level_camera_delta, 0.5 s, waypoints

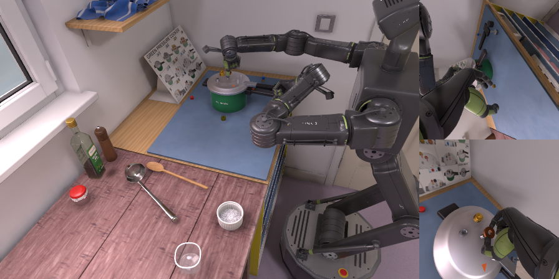R 44 699 1244, -1 100 1, 17 0 99, 13, tips 17 27 106, 18 66 107, 6 45 64, -10 42 58, -21 41 52. L 225 690 954, -66 75 -10, -6 -18 -98, 48, tips 15 -15 124, 24 -78 125, 6 -78 125, -10 -40 66, -21 -39 60. Base. Camera 877, -5 67 74, 100 7 0

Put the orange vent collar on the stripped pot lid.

R497507497500500500496t500502499i500496499m500500500r500499501l501499501 L558537617501538543501t500500500i500500500m500501500r500500500l500500500 B500500500
